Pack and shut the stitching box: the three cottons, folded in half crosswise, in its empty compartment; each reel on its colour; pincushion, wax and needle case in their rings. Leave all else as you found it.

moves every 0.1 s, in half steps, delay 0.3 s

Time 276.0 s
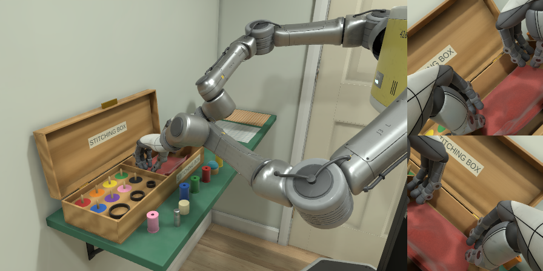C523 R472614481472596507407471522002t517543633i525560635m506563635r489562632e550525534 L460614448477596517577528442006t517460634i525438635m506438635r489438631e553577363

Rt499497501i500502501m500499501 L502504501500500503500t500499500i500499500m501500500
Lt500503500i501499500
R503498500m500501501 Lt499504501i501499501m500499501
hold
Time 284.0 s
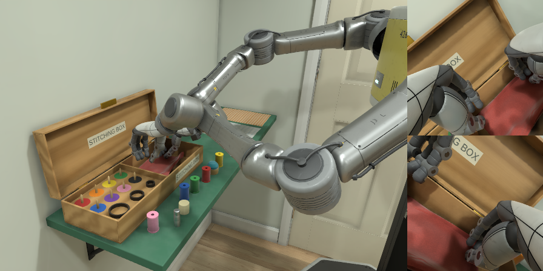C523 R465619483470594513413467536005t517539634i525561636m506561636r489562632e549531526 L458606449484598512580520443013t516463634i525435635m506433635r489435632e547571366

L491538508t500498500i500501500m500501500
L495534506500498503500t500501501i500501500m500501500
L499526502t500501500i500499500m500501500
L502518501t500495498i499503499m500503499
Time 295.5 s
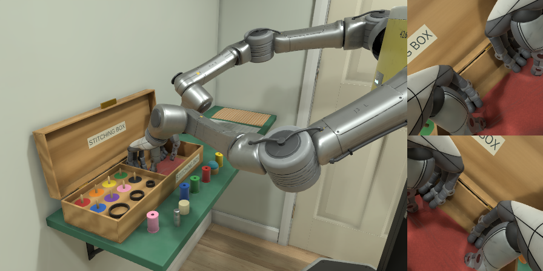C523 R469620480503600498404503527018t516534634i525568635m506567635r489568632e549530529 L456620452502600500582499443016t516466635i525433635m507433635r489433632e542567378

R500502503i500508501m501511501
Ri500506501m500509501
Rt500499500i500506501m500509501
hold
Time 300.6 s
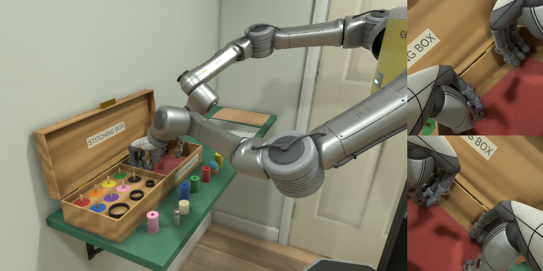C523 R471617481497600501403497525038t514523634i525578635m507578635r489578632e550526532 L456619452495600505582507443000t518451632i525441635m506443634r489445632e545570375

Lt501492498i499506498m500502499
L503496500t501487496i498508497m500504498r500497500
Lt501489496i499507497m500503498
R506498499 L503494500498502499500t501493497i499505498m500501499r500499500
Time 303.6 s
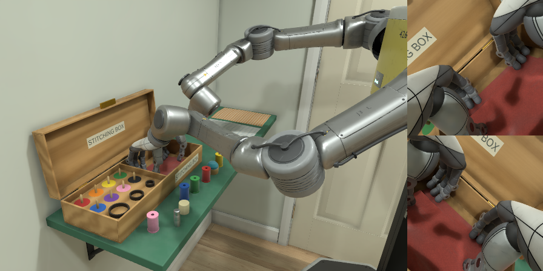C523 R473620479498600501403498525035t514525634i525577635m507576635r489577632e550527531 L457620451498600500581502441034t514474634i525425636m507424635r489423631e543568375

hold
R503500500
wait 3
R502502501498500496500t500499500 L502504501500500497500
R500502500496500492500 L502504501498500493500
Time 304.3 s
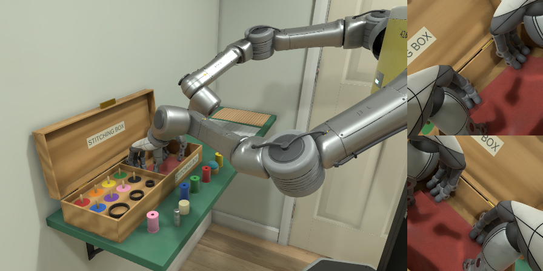C523 R473620479498600501403498525035t514525634i525577635m507576635r489577632e550528531 L457620451499600500581501441034t514474634i525425636m507424635r489423631e543568375

R500502500498500493500
Rt500500499r500498500 L502502501500500497500t500499500i500501500
R504502501t500501500r500497500 L504502498t500497500i500501500r500504500
R507502500t500507499i500497500m500499500r500494500 L505504496498500499500t501491498i500505499m500502499r500507500
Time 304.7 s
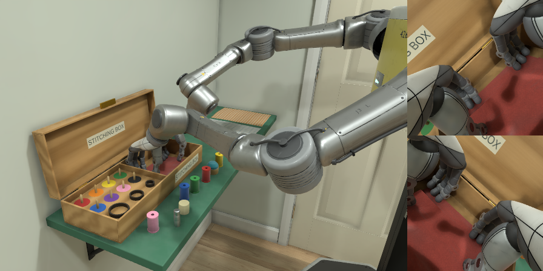C523 R473620479502600499403502525035t514525634i525576635m507576635r489577632e550528531 L457620451501600499581498441034t514475634i525425635m507424635r489423631e542567377

R510502500500500497500t501513498i499493499m500497499 L505504496t501485496i499508498m500505499
R510502500t501516496i499491498m500495499 L505502496t501484496i499509498m500505499
Rt501513497i499492498m500495499r500498500 L506502495498500499500t500490498r500502500
R507500500t498491502i501504501m500502501 L506502495t499494499i500504500m500503500r500502500
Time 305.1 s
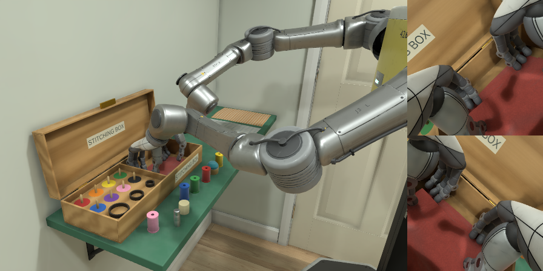C523 R473620479503600499403503525026t516532633i525574635m507574635r489572632e550528531 L458620451502600499581498441021t516466632i524430634m507427634r489429631e542567377

R510500500500500497500t498491504i501503502m500500502r500497500 L506502495498500499500t499496499i500504500m500503500r500503500
Rt499495503i501501502m500498502 L506502495t499496499i500504499m500504500r500504500
R507504500t500502501i500498501r500497500 L505504496500500497500t499497499i500504499r500504500
R506504502500500497500i500496500m500495500 L505504496498500496500t499497499m500503500
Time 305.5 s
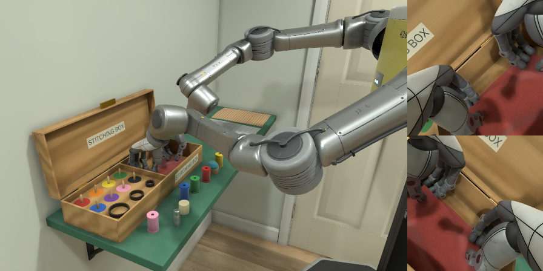C523 R475620479504600499403504524022t516533634i524570635m507572635r489569632e550528532 L458620450503600499581497441004t518455630i524437633m507432634r489432631e542567376

R506504502t500505499m500498500r500496500 Lt499497499r500502500
Rt501512497i500495499m500497499 Lt499496499i500504499m500502500
Rt502516495i499493498m499496499r500497500 Lt499496499r500502500
Rt501511496 Lt499496499
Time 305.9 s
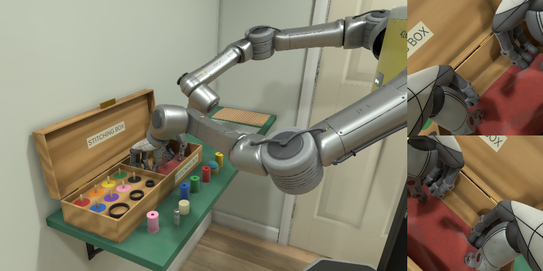C523 R475620479505600499403505524015t516536634i525567635m507568635r489566632e550528532 L459620450504600498581495441001t518454630i524438633m507435633r489436631e542567376

Rt499502499i500498499r500498500 Lt499496499m500502500
Rt499498501i500499500m501500500 Lt499497499
Rt499497501i500500501m500501500 Lt499498499i499504499r500501500
Rt499497501i500501500 Lt499499500i499503500
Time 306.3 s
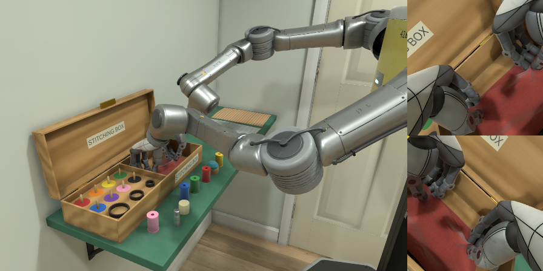C523 R475620479505600499403505524001t518546631i524563634m506564634r489562632e550528532 L459620450504600498581495441000t518453630i525438633m507436634r489438631e542567376

Rt499497501i500501500 Lt499500500i499502500m500501500
Rt499497501r500499500 Lt499501501i500501500
Rt499497501i500501501m500501501 Lt499503501r500501500
Ri500502501 Lt499504502i500499501m500499501
Rt499498501 Lt499504502i500498501
Lt499504501
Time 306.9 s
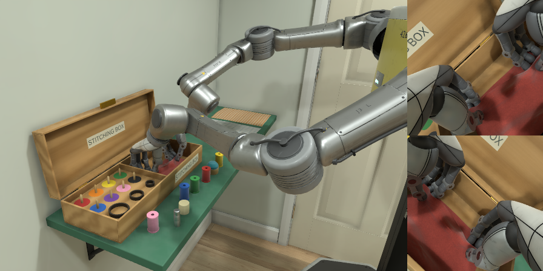C523 R475620479505600499403505524007t517541633i525563634m506565634r489561632e550528532 L459620450504600498581495441001t518456632i524439634m507437634r489439631e542567376

Lr500501500
Lt499502501
R500502503499500494500 L501502498494500495500
R498498503497500488500 L500498500490500490500t500502501
R500498503497500485500t500499500r500501500 L500498500488500489500i500498501m500499501r500498500
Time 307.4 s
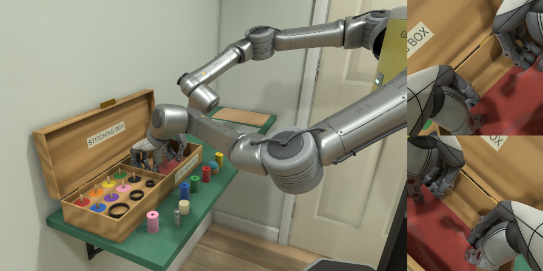C523 R475620479505600499403505524009t517539634i525564635m506565635r489561632e550528532 L459620450504600498581495441007t517460633i524439634m507436634r489441631e542567376

R503498502497500488500t500498500r500503500 L504498498490500490500t500502500i500497501r500496500
R507498500t499494500i500504500m500503500r500508500 L506498495t499505500i500494501m500496501r500491500
R511498498t499497500i500501500m501500500r500505500 L506498495t500502500i500497501m500499500r500495500
R511498498t499495500i500504500m501503500r500505500 L508500493t499504500i500495501m500496500r500495500
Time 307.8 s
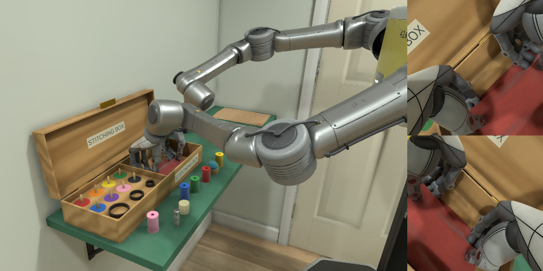C523 R475620479514599496404515524011t517538634i525565635m506566635r489562632e550529531 L459620450511599491580486442010t516462634i524437635m507435635r489439631e539563380

R508498499500500503500t499494500i500507500m500506500r500506500 L509500494502500501500t500501500m499499500r500499500
R507500500t499493500i500509500r500507500 L509500494502500504500t499504500i501493500m500496500r500496500
R506500499502500504500i500508501 L508502496502500504500t499506500i501490500m500494500r500493500
Rm500502501 L507502498t499508500i500488499m500492500r500492500
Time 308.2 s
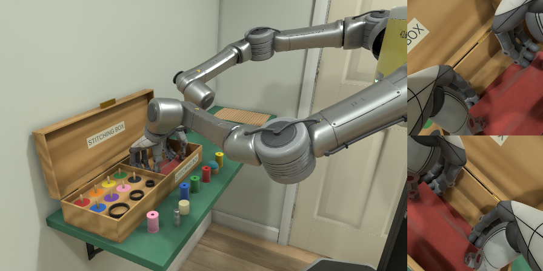C523 R477619479514599496404514524022t515532634i525570635m507570635r489570632e550529532 L460619449512599491580485442018t516466634i524432636m507432635r489432631e540563378

L503502500502500501500i500489500
R502502501502500507500 L503502500504500505500i500492500
R504504501502500514500 L506504499509500512500i500495501
R507504500503500515500i501503501m500501500 L506506499510500513500
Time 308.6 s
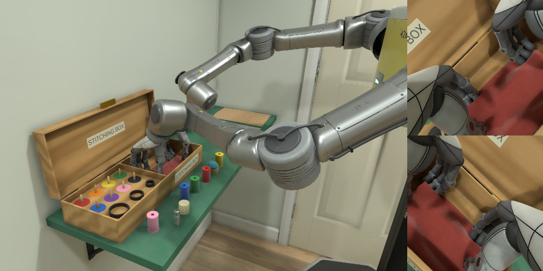C523 R477619478512599497404512524030t515527634i524575635m506573635r489575632e550528532 L461619448510599492580488441034t515474634i525422634m506425635r489424631e541565376

R506504499505500516500 L504506498510500513500i501498501
Ri501502501 L503504500507500508500i501499501
R503502500502500504500i501501500 L503504500502500504500t500497499i500498500r500502500
Ri500498500 L502504501t500495500i499502500m500501500r500503500
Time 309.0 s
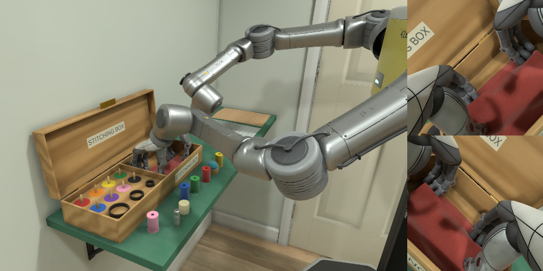C523 R478620479501600500403501524031t515527634i525576636m507574635r489575632e550527533 L461620448501600499581499441037t514475634i525420635m506423635r489423631e544569372

Rt500501500 Lt500495500
Ri499498499
Ri499498499 Lt500496500i500502500m500501500r500501500
Lt500498500
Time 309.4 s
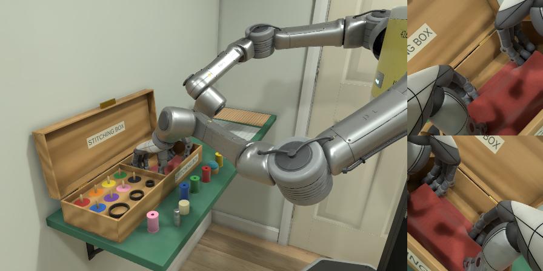C523 R478620479499600500403499524031t515527634i525576636m507574635r489575632e550527533 L461620448499600500581500441034t515473634i524420635m506424635r489426631e545570371

Lm500501500r500502500
R500502500500500503500 L502504501502500501500m500501500
R502502501500500507500 L502504501505500504500
R503500500501500508500 L504502501504500505500t500497500i500501500m500502500
R503502500502500507500 L506504499504500505500t500496499i500502500
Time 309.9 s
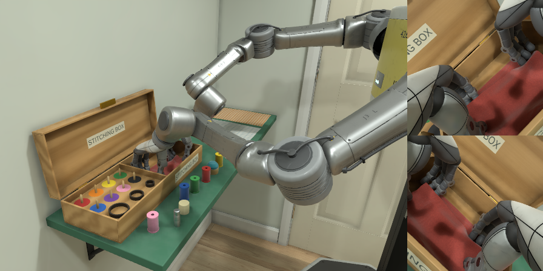C523 R478620478499600500403499524030t515527634i525574635m507574635r489575632e550527533 L461620448499600500581500441032t515472634i524422635m506425635r489428631e545570371

Rt500502500i500498500m500498500r500498500 L506504499t500496499r500501500
R503502500500500503500t500504500i500499500m500499500r500495500 L505504496503500502500i500502500m500501500
R504502501500500503500t500505499i500499500m500499500r500494500 L505502496502500504500t500498500
R507502500500500503500i500499500m500499500 L505502496t500498500
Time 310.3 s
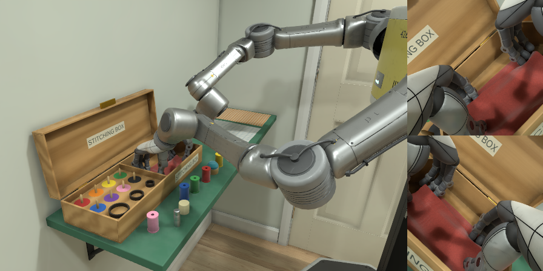C523 R478619478495600501403495524030t515527634i524573635m507574635r489574632e550526533 L462620447497600502581504441027t515469634i524423635m506427635r489429631e546571369

R507502500500500503500t500503500i500498500 L505502496m500501500r500501500
R506502499502500504500t500502500r500499500 L505502496503500502500
R507502500502500504500m500499500r500499500 L505502496i500501500m500501500r500501500
R508502499t500502500i500499500m500498500r500498500 L506502495502500504500t499500501
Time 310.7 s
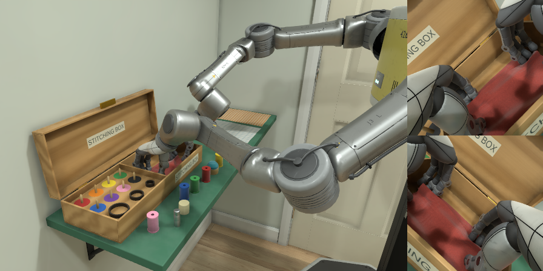C523 R479620479494600501403493524023t516532633i524572635m507572635r489568632e550526534 L462620447495600503581505441023t516466633i524425635m506428635r489429631e547572368

R508502499499500504500i500499500 L507502498504500505500t499501501m500501500r500501500
R508502499501500506500i500498500 L507502498504500505500t499501501i500501500r500502500
Rt499500500m500498500r500498500 L505502496i500502500m500502500
R504502498500500503500 L504502498502500501500t499501501
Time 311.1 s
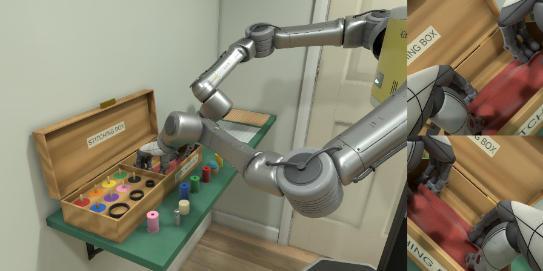C523 R480620478491600502403491524018t516536633i524570635m506570635r489567632e550526534 L463620446493600505581508441019t516463633i524425635m506429635r489431631e549573366

R503502500i500498500 Lm500502500r500501500
Rt499499501 Li500502500m500502500r500502500
Rt499499501m500499500r500499500 Lt499501500
Rt499500500 Lt499501500i500502500m500502500r500502500
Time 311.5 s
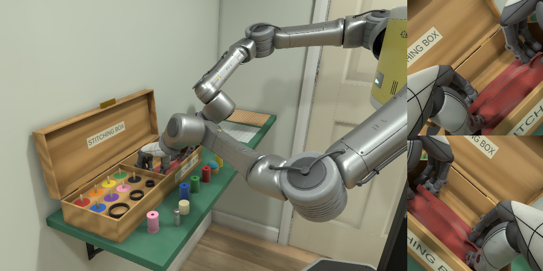C523 R480620478489599502404489524014t516537633i524568635m506569635r489565632e550526534 L464620445492599506580510442015t517461633i524427635m506431635r489433631e550574365

Ri500498499m500498499r500498500 Lt499500500
hold
Ri500499500m500499500 Li500501499r500501500
hold
Lm500501500
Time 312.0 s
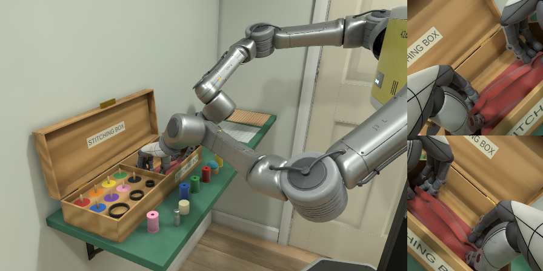C523 R480620478489599502404489524012t517538633i525566635m506567635r489562632e550526534 L464620445492599506580510442012t517460633i524430635m506433635r489436631e550574365

Rt499500501
R502498501
R502494501502500501500
R500488500502500504500t500501500i500499500m500499500r500499500
R497480498502500507500i500498500m500498500
R492478497503500510500r500499500
R484482498503500512500t500498501i500501500m500500501r500503500
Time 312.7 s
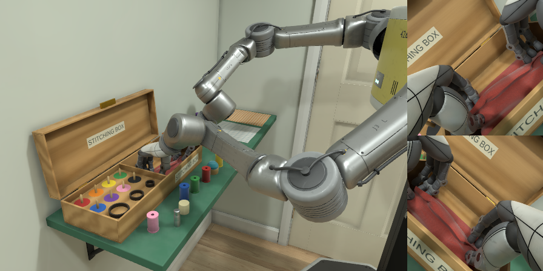C523 R480619478489599503404488524012t516538634i524566635m506566635r489562632e550525534 L464620445492599506580510442011t517460633i524430634m506434635r489436631e550574365

R486490499503500510500t500499500i500501500m500501500r500502500
Rt500502500i500498500m500499500r500498500
R500498500t500499500i500501500r500501500
Rt500503500i500499500
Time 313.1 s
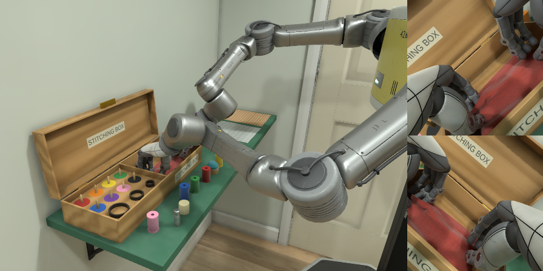C523 R477615478481598505405481524011t516538634i524565635m506565636r489563632e550524533 L464620445492599506580510442011t517460633i524430634m506434635r489436631e550574365

Rt500498501 L502498501
hold
hold
hold
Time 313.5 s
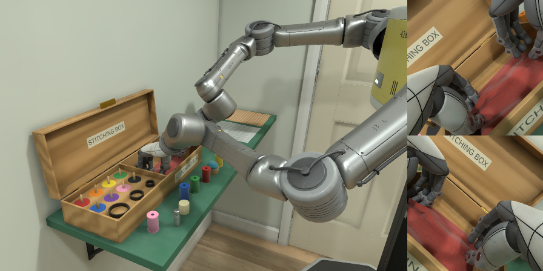C523 R477615478481598505405480524009t517539634i525565635m506564635r489564632e550524533 L464620445492599506580510442011t517460633i524430634m506434635r489436631e550574365

hold
R502496501500500503500
R497494500501498506500t500501500m500499500r500499500
R487492497502498511500i500499501
R475492496503498515500t500503500m500498500r500498500
R471494495504496518500i500499500m500499500
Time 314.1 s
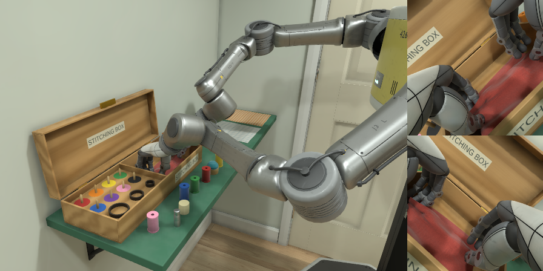C523 R476615478479598505405479524010t516537635i524564635m506564635r489564632e550524533 L463620445492599506580510442012t517460633i524430634m506434635r489436631e550574365

R471496495504496518500t501506498i500497498m500498499r500498500
R477504497503498515500t500501500i500498500m500499500
R484512498503500512500t500499500m500499500
R491518498500500510500
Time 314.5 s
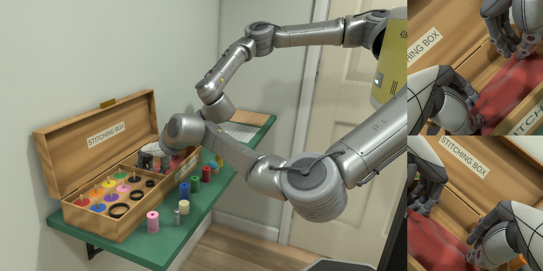C523 R470614477469595507407468521006t517540635i524563636m506562635r489562632e549525530 L463620445492599506580510441012t517460633i524430634m506434635r489436631e550574365

R496520499500500507500
R500516500
R502510501500500503500e498504486
hold
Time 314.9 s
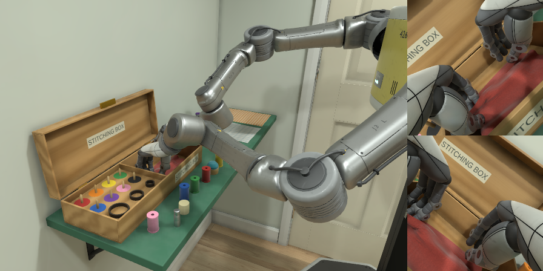C523 R466617476462592508410461520004t517540634i525561636m506561635r489561632e549530527 L463620445492599506580510441012t517460633i524430634m506434635r489436631e550574365

hold
hold
hold
hold
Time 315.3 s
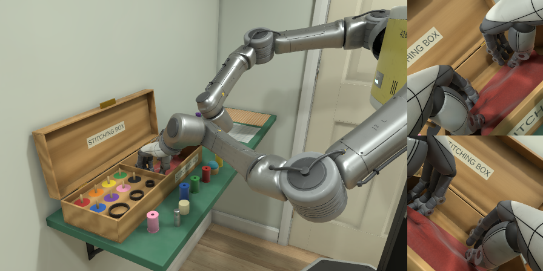C523 R466619476460591508411459520004t517540634i524561636m506561635r489561632e549530526 L463620445492599506580510441012t517460633i524430634m506434635r489436631e550574365

R502500501
hold
R502500501
hold
hold
R502500501
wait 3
R499500502t500498501
R495500504
R494500505
R494500505
R494498505
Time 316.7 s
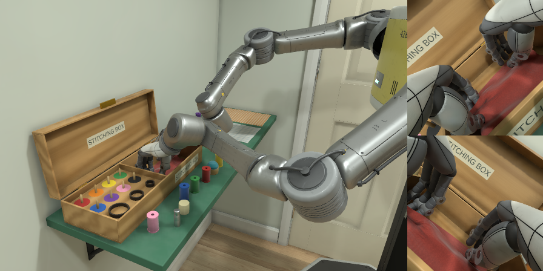C523 R465619477460591508411459520003t517541634i524561636m506561635r489561632e549530525 L464620445492599506580510441012t517460633i524430634m506434635r489436631e550574365

R494498505
R494498505t500497500
R494496505
R495496504
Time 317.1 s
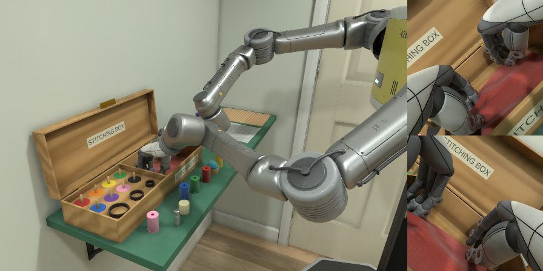C523 R463619478460591508411459520004t517541635i524561636m506561635r489561632e549530525 L463620445492599506580510441012t517460633i524430634m506434635r489436631e550574365

R498498503
R499498502t500501500
R500498503
Rt500502500
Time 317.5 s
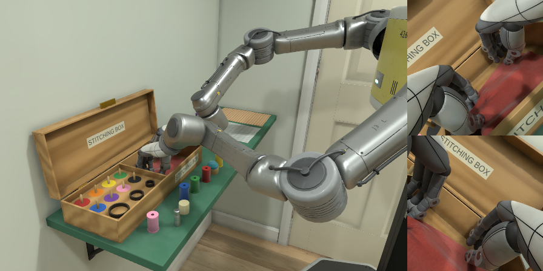C523 R462619478460591508411459520006t517538634i524561636m506561635r489561632e549530525 L463620445492599506580510441012t517460633i524430634m506434635r489436631e550574365

hold
R502498501
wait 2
L502496501497500498500t500496499i500503500m500501499
L498494503495500494500t500490497i500506499m500503499
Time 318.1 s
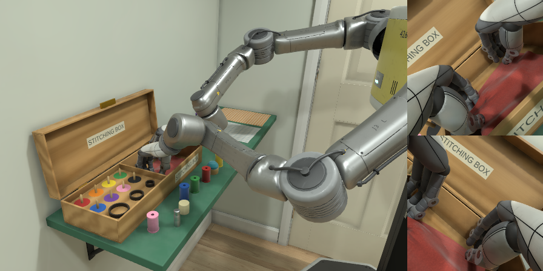C523 R462619478460591508411459520004t517540634i524561636m506561635r489561632e549530525 L463620445492599506580510441012t517460633i524430634m506434635r489436631e550574365

L495494504495500494500t501488496i500507498m500504498
L496492505495500494500t500491497r500501500
Lt499495498i499503499m500502499r500502500
L500496503t499495499m500502500
L502498501500500500500t499495498
